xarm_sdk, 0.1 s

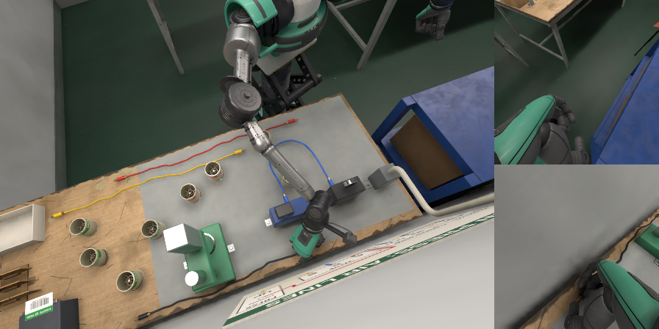R 673 -475 804, 30 23 -93, 13 -97 -20, 14, tips 17 27 106, 17 67 108, 6 43 74, -10 40 66, -21 39 60. L 433 308 982, 50 -8 -86, 59 -70 40, 13, tips 17 -27 106, 17 -67 107, 7 -43 74, -10 -41 66, -22 -39 59. Base. Camera 607 -614 1609, -35 19 -92, 63 77 -8
right.set_servo_cartesian([673.4, -475.2, 803.9, -167.7, -18.7, 3.6])
right.set_gripper_position(120)
right.move_thumb(17.3, 26.6, 106.2)
right.move_index(17.2, 67.1, 107.8)
right.move_middle(6.5, 43.2, 73.8)
right.move_ring(-9.9, 40.1, 66.1)
right.move_little(-21.1, 38.8, 60.0)
left.set_servo_cartesian([433.1, 307.7, 981.8, 154.9, -17.8, 48.1])
left.set_gripper_position(118)
left.move_thumb(17.4, -26.8, 106.1)
left.move_index(17.2, -67.3, 107.5)
left.move_middle(6.5, -43.1, 74.3)
left.move_ring(-9.8, -40.6, 66.0)
left.move_little(-21.7, -39.1, 59.4)
base.move(0.0, 0.0, 0.0)

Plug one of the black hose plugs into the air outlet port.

right.set_servo_cartesian([664.3, -472.8, 800.7, -164.0, -16.2, 8.6])
right.set_gripper_position(118)
right.move_thumb(17.4, 26.5, 106.3)
right.move_index(16.7, 67.3, 107.5)
right.move_middle(6.5, 43.3, 74.2)
right.move_ring(-9.9, 40.6, 65.9)
right.move_little(-20.9, 38.7, 60.0)
left.set_servo_cartesian([433.3, 307.4, 981.6, 154.9, -17.8, 48.1])
left.set_gripper_position(119)
left.move_thumb(17.3, -26.5, 106.6)
left.move_index(17.0, -67.6, 108.1)
left.move_middle(6.5, -43.7, 73.7)
left.move_ring(-9.8, -40.7, 65.5)
left.move_little(-21.3, -39.6, 59.0)
base.move(0.0, 0.2, 0.0)
